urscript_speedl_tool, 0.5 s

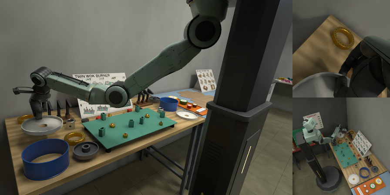R -514 420 775, 7 99 -10, -65 12 75, 0, tips 22 47 127, 25 63 130, 8 52 77, -13 50 69. Base. Camera 503, 3 30 95, 99 -10 0

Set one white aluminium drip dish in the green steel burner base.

speedl(in_tool([-0.181, -0.060, -0.078, 0.00, 0.03, 0.15]), a=5)
rq_move(255)
set_thumb([0.000, 0.000, 0.000])
set_index([0.000, 0.000, 0.000])
set_middle([0.000, 0.000, 0.000])
set_ring([0.000, 0.000, 0.000])
set_base([0.000, 0.000, 0.000])
